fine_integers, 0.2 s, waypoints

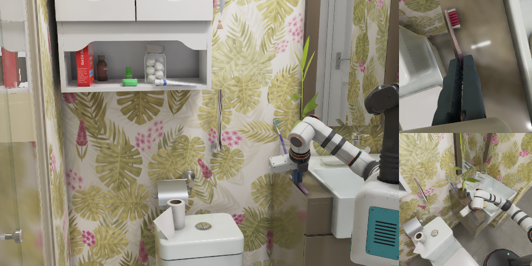R 409 -473 124, 15 -49 -86, -81 -56 17, 6. Camera -78 1199 707, 45 -86 -24, -89 -46 0
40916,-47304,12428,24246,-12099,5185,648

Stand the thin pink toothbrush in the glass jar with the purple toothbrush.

43388,-44487,16188,23842,-14634,8735,0
